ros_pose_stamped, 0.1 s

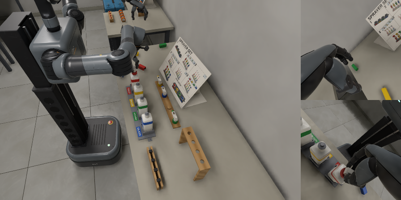R 415 36 965, 23 10 -97, -89 -38 -25, 19, tips 17 28 124, 25 63 125, 6 63 125, -13 40 66. L 473 472 1081, 0 0 -100, -100 0 0, 68, tips 17 -4 124, 27 -89 125, 6 -89 125, -13 -41 66. Base. Camera 450 -871 1720, 5 64 -76, 100 -8 0
right_pose: {position: {x: 0.4152, y: 0.0363, z: 0.9646}, orientation: {x: -0.829, y: 0.545, z: -0.070, w: 0.105}}
right_gripper: {position: 0.0190}
right_thumb: {thumb_x: 0.0169, thumb_y: 0.0276, thumb_z: 0.1239}
right_index: {index_x: 0.0249, index_y: 0.0631, index_z: 0.1252}
right_middle: {middle_x: 0.0056, middle_y: 0.0630, middle_z: 0.1250}
right_ring: {ring_x: -0.0131, ring_y: 0.0403, ring_z: 0.0663}
left_pose: {position: {x: 0.4726, y: 0.4719, z: 1.0813}, orientation: {x: 0.706, y: -0.708, z: 0.000, w: 0.003}}
left_gripper: {position: 0.0683}
left_thumb: {thumb_x: 0.0167, thumb_y: -0.0042, thumb_z: 0.1237}
left_index: {index_x: 0.0274, index_y: -0.0890, index_z: 0.1247}
left_middle: {middle_x: 0.0056, middle_y: -0.0889, middle_z: 0.1247}
left_ring: {ring_x: -0.0131, ring_y: -0.0405, ring_z: 0.0664}
base: {forward: 0.0000, left: 0.0000, turn_left: 0.000}

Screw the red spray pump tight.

right_pose: {position: {x: 0.4146, y: 0.0369, z: 0.9639}, orientation: {x: -0.731, y: 0.671, z: -0.086, w: 0.092}}
right_gripper: {position: 0.0156}
right_thumb: {thumb_x: 0.0171, thumb_y: 0.0277, thumb_z: 0.1237}
right_index: {index_x: 0.0239, index_y: 0.0560, index_z: 0.1251}
right_middle: {middle_x: 0.0056, middle_y: 0.0631, middle_z: 0.1249}
right_ring: {ring_x: -0.0132, ring_y: 0.0403, ring_z: 0.0662}
left_pose: {position: {x: 0.4728, y: 0.4715, z: 1.0815}, orientation: {x: 0.706, y: -0.708, z: -0.001, w: 0.003}}
left_gripper: {position: 0.0684}
left_thumb: {thumb_x: 0.0166, thumb_y: -0.0036, thumb_z: 0.1237}
left_index: {index_x: 0.0276, index_y: -0.0892, index_z: 0.1247}
left_middle: {middle_x: 0.0056, middle_y: -0.0887, middle_z: 0.1247}
left_ring: {ring_x: -0.0133, ring_y: -0.0406, ring_z: 0.0659}
base: {forward: -0.0002, left: 0.0000, turn_left: 0.000}
